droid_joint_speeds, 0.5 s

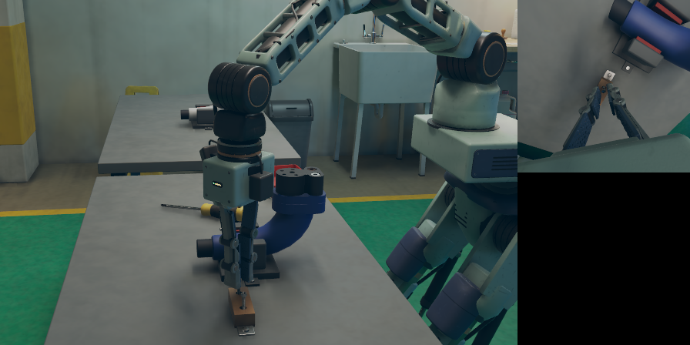R joints -28 62 14 59 -14 61 -92, 564 371 59, 0 0 -100, -72 -69 0, 17. Torso joints 344. Base. Camera 662 1175 476, -15 -94 -30, -99 15 2

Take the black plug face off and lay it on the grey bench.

[0.03, -0.40, -0.02, 0.16, 0.11, 0.22, 0.31, 0.59, 0.000, 0.000, 0.000, 0.000]
